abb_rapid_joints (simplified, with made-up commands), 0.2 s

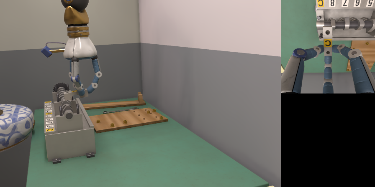R joints 19 11 -13 114 3 56 -94, 392 -198 190, 1 0 -100, 50 87 1, 16, tips 0 -17 147, 15 9 147, -12 7 146. Torso joints 458. Base. Camera 306 -1027 353, 29 93 -22, 95 -30 -4
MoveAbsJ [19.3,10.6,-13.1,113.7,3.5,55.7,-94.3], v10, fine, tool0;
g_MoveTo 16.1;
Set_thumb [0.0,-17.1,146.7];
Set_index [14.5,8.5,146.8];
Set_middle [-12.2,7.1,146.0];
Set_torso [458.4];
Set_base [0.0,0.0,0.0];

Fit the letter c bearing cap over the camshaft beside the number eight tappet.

MoveAbsJ [21.5,10.0,-14.3,115.1,3.2,55.2,-97.6], v150, fine, tool0;
g_MoveTo 1.1;
Set_thumb [0.0,-6.1,141.6];
Set_index [0.4,-1.1,138.8];
Set_middle [0.3,0.3,139.4];
